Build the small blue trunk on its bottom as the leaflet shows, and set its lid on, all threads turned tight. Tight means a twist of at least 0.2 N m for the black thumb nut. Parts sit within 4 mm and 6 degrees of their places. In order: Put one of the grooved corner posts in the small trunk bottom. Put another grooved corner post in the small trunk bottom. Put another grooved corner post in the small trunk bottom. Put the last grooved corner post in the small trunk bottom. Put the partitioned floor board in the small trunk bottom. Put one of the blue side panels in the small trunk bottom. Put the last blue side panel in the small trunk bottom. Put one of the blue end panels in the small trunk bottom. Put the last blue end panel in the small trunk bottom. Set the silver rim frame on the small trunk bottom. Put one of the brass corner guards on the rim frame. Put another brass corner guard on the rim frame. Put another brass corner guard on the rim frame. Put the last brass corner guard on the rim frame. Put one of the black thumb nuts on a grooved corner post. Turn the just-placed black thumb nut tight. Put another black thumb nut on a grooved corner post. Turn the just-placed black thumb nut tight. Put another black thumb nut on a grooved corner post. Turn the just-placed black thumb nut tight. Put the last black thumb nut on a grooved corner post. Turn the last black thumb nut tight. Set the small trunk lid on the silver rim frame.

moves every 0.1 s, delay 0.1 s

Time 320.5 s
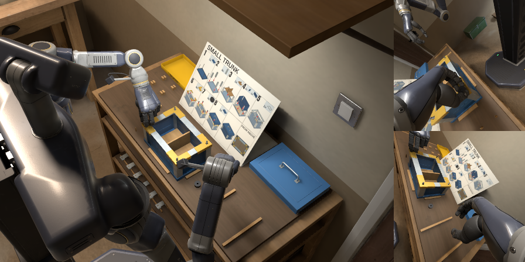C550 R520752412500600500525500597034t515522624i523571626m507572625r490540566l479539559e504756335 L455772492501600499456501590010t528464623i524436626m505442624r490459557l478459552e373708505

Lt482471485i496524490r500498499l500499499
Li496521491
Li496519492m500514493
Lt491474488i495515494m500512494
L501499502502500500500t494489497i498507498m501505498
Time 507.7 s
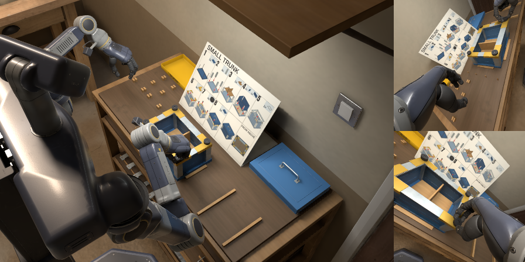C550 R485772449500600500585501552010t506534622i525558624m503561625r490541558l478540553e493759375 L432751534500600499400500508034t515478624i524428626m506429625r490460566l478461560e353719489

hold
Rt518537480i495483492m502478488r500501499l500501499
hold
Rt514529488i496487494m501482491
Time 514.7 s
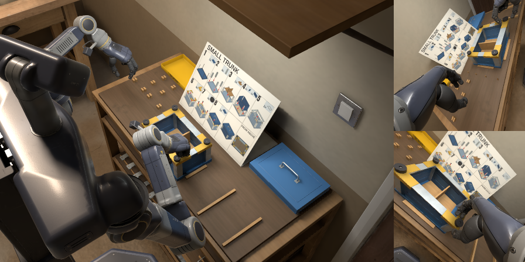C550 R484772449500600500565500576035t514522624i524572625m507572625r490541564l479539559e495760367 L432751535500600499400500508034t515478624i524428626m506429625r490460566l478461560e353719488

R505499496500472500500r500500502
R502499497500462500500r500500502
R500499498500457500500e515494481
R500499499500456500500
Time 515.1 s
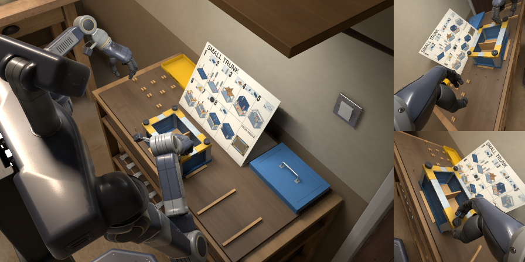C550 R486772448500600499526501597035t515522624i524572625m507572625r490540566l479539559e497761360 L432751534500600499400500508034t515478624i524428626m506429625r490460566l478461560e353719488

R500500499500462500500
R500499499501470501500
R500499499501482501500
hold
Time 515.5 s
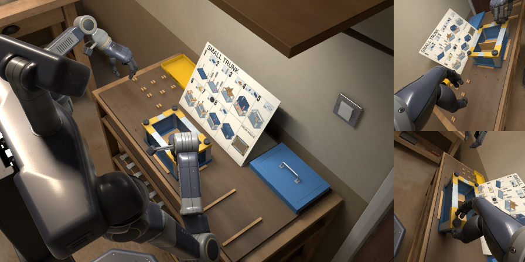C550 R486771449500600500473500596035t515522624i524572625m507572625r490540566l479539559e505756356 L432751534500600499400500508034t515478624i524428626m506429625r490460566l478461560e353719488

hold
R500499498500500500500
hold
hold
R500501499
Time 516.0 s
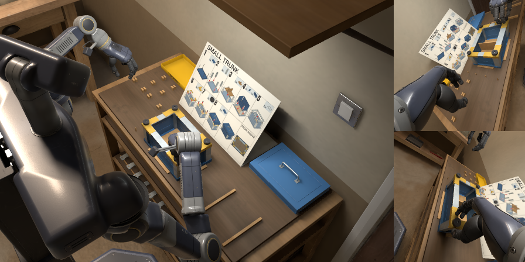C550 R486771448500600500472500596035t515522624i524572625m507572625r490540566l479539559e506756356 L432751534500600499400500508034t515478624i524428626m506429625r490460566l478461560e353719488

R500501498t500503500i500497500m500498500
R500501498t500505500i500495500m500496500
Rm500496500
Rt500505500i500495500m500496500
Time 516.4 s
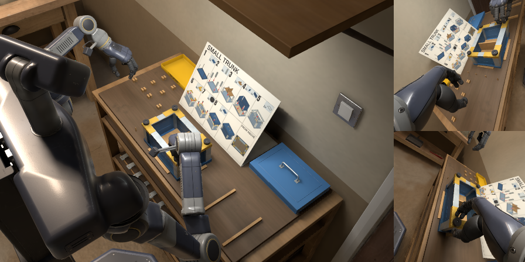C550 R486772448500600500472500596027t515526624i524567625m507568625r490540566l479539559e505756356 L432751534500600499400500508034t515478624i524428626m506429625r490460566l478461560e353719488

Rt500504500i500495500m500496500
Rt500504500i500495500m500496500
Rt500504500i500495500m500496500
Rt500499500i499500500m500496500
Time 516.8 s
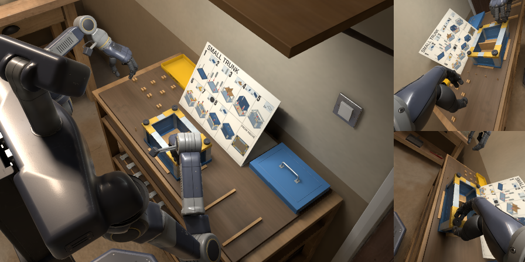C550 R486772448500600500472500596020t515529625i524563626m507564625r490540566l479539559e505756356 L432751534500600499400500508034t515478624i524428626m506429625r490460566l478461560e353719488

Rt500501499i499498499m499500500
Rt502515496i498492498m499495498r500500499l500500499
Rt504531488i498483494m499487494r500500497l500500497
Rt506543478i496477491m499480490
Ri496477490r500500497
R499499498500506500500i496476490r500500497l501501498
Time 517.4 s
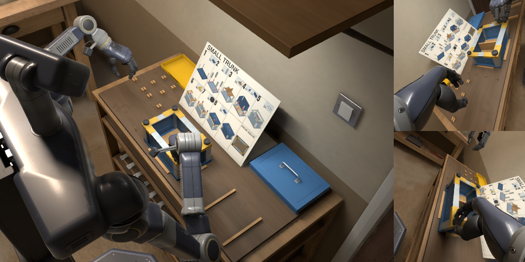C550 R486772448500600500472500596015t513532624i522563626m505562624r490540563l479540557e505756356 L432751534500600499400500508034t515478624i524428626m506429625r490460566l478461560e353719488

R499499498500515500500l501501498
R499499498500524500500r500500497l501501498
R498499498500532500500m502481490r500500497l500500498e487508504
R497499497500536500500
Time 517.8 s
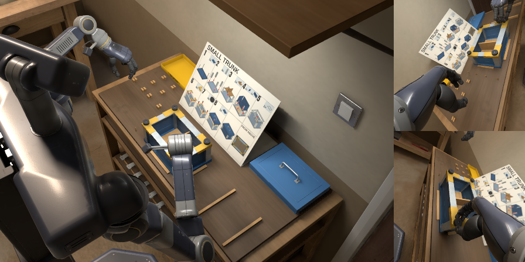C550 R485772448500600500499500600015t507533623i520562625m503563625r490540560l479541555e501759356 L432751535500600499400500507034t515478624i524428626m506429625r490460566l478461560e353719488

R497499498500537499500t515540479m500478489r500501497l500500498
R498499498499533499500i500479491m496476488l500500498
R499499498500526500500t517539479i500481491m498474487l500501498
R499499498500515500500
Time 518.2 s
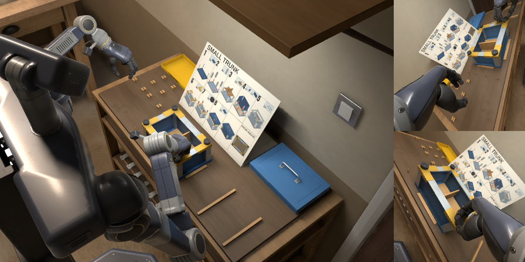C550 R484772449500600500548500588011t507535622i524557624m506566625r491541557l479541552e496761361 L432751535500600499400500508034t515478624i524428626m506429625r490460566l478461560e353719488

R496499498500505500500i495486493r499501499
Rt517537480
hold
R499499498500500500500t519537480i495484493r500501499
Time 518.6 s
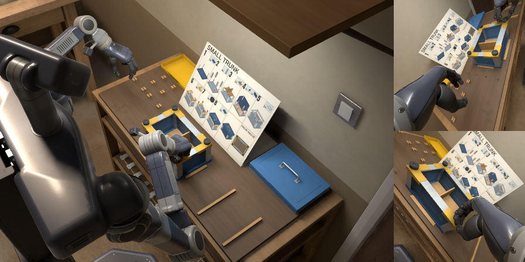C550 R484772448500600500556500583010t507536622i526556624m504565625r490542556l478541551e495761363 L432751534500600499400500508034t515478624i524428626m506429625r490460566l478461560e353719488

hold
R499499499
Rt519537479i494484492m500474486
Rt519537481m501475487
R497499499t510519494i496492497m500487495
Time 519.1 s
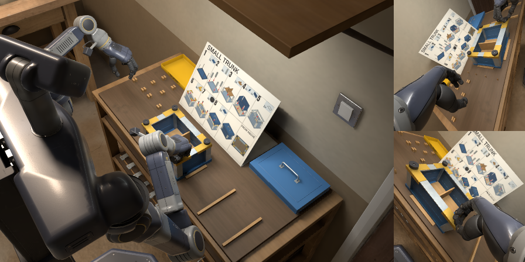C550 R485772448501600500556499583010t508535622i527556624m505565625r490543556l478541551e495761363 L432751534500600499400500508034t515478624i524428626m506429625r490460566l478461560e353719488

R496498499t499500500i499500500m499500500
R496498499499500501500t500498500i500502500m501502500
Rt501497500i501503500m500503500
Rt501497500i501503500m500502500
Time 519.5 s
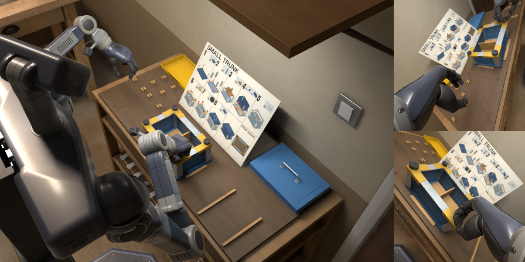C550 R484772448500600500556500583015t507533623i527558625m504568626r490543556l478541551e495761364 L432751534500600499400500508034t515478624i524428626m506429625r490460566l478461560e353719488

Rt503490500i500511500m501507499r500499502l500499502
Rt505490501i499511501m501508499r500499503l500499503
Rt505492501i498509500m502507498r500498507l501497504
Rt504497501i497504501m501501500l501499505
